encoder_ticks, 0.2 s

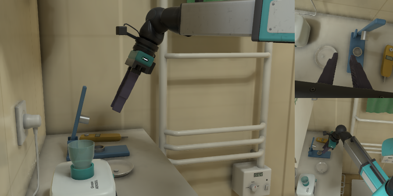R joints -78 93 172 22 -78 122, 107 766 168, -31 33 -89, 72 69 1, 32. Torso joints 671. Camera -536 272 331, 84 51 -17, 52 -85 0
1158,3105,172,2304,1165,3439,32,671

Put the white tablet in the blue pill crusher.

1145,3074,133,2306,1194,3441,24,671
